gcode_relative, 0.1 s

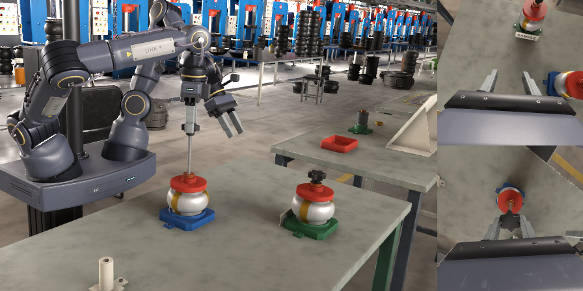R 485 -11 266, 0 0 -100, -55 84 0, 42. L 458 241 200, 60 6 -80, 10 -99 0, 55. Base. Camera 1200 -877 554, -56 78 -29, 80 60 6

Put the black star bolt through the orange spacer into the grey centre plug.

T1 G91 G1 X0.3 Y0.2 Z-16.7 A-0.1 B-0.1 C2.6 S30.1
